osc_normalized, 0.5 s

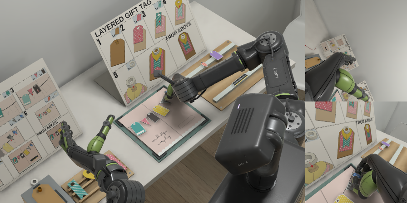R 521 -368 17, 45 10 -89, 22 -98 -1, 2, tips 18 34 106, 18 58 108, 7 43 69, -10 41 62, -22 40 56. L 417 129 456, 52 -86 5, -83 -48 27, 96, tips 15 12 123, 21 -106 124, 4 -106 125, -13 -107 122, -28 -104 102. Base. Camera -157 639 1389, 39 -52 -76, -84 -55 -5

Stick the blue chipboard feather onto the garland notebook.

[-0.003, -0.007, -0.083, 0.078, 0.016, 0.135, 0.99, 0.000, 0.000, 0.000, 0.000, 0.000, 0.000, 0.000, 0.000, 0.000, 0.000, 0.000, 0.000, 0.000, 0.000, 0.000, -0.001, -0.003, 0.000, 0.000, 0.000, 0.000, -1.00, 0.000, 0.000, 0.000, 0.000, 0.000, 0.000, 0.000, 0.000, 0.000, 0.000, 0.000, 0.000, 0.000, 0.000, 0.000, 0.000, 0.000, 0.000]
